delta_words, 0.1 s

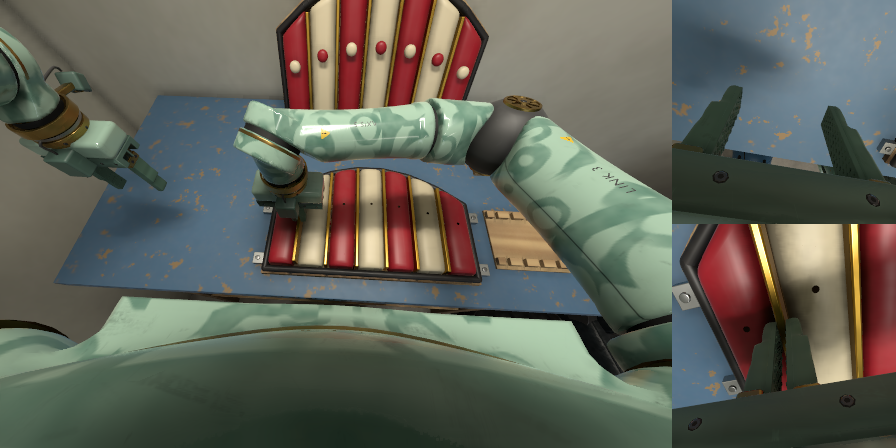R -77 418 208, 0 100 0, 100 0 -6, 6. L -364 344 238, 0 100 0, 100 0 -6, 68. Base. Head 3 66. Camera 470, 0 91 41, 100 0 0

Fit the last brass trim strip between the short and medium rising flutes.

R down 5 close 6 L right 0 B500500500
